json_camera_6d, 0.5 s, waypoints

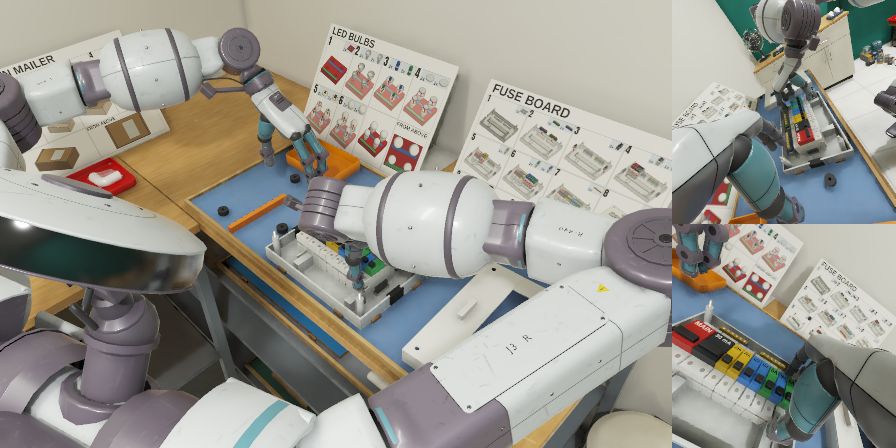R 77 82 1057, 8 76 64, 73 -48 48, 51, tips 21 9 153, 21 105 155, 9 55 79. L -96 -122 1178, 6 76 65, -83 -32 45, 98, tips 22 -1 153, 33 -118 155, 9 -120 154. Camera 824, -6 -76 -65
{"right": {"position": [0.077, 0.082, 1.057], "rotation": [-0.678, -0.434, 0.593, 0.731, -0.483, 0.482], "gripper": 0.051, "thumb": [0.021, 0.009, 0.153], "index": [0.021, 0.105, 0.155], "middle": [0.009, 0.055, 0.079]}, "left": {"position": [-0.096, -0.122, 1.178], "rotation": [-0.549, 0.568, -0.614, -0.834, -0.319, 0.451], "gripper": 0.098, "thumb": [0.022, -0.001, 0.153], "index": [0.033, -0.118, 0.155], "middle": [0.009, -0.120, 0.154]}}

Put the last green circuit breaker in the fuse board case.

{"right": {"position": [0.081, 0.067, 1.041], "rotation": [-0.679, -0.431, 0.595, 0.730, -0.484, 0.482], "gripper": 0.053, "thumb": [0.021, 0.007, 0.153], "index": [0.021, 0.107, 0.155], "middle": [0.009, 0.055, 0.079]}, "left": {"position": [-0.135, -0.095, 1.217], "rotation": [-0.645, 0.526, -0.554, -0.762, -0.390, 0.517], "gripper": 0.059, "thumb": [0.021, -0.022, 0.153], "index": [0.033, -0.098, 0.155], "middle": [0.009, -0.099, 0.154]}}
